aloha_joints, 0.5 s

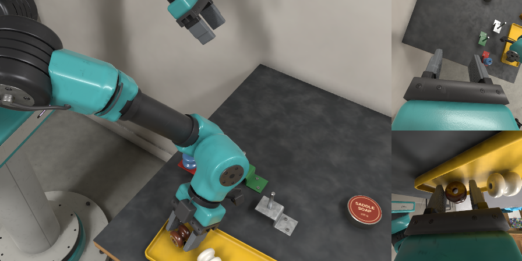R joints -18 64 81 -39 74 164, 682 -107 27, -23 -44 -87, 88 -47 1, 49. L joints 5 12 131 -136 15 -61, 588 269 273, 71 1 -71, 1 -100 0, 56. Camera 844 -470 773, -25 63 -73, 92 38 2
[0.089, 0.212, 2.291, -2.375, 0.269, -1.062, 0.60, -0.309, 1.112, 1.409, -0.689, 1.283, 2.856, 0.52]

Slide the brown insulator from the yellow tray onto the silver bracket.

[0.089, 0.212, 2.291, -2.375, 0.269, -1.062, 0.60, -0.310, 1.112, 1.409, -0.689, 1.284, 2.856, 0.00]
